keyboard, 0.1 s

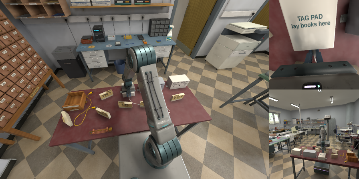R -56 684 528, 0 100 -3, 99 0 15, 11. Base. Head -9 49. Camera 730, 0 75 66, 100 0 0

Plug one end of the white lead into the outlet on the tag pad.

> z21
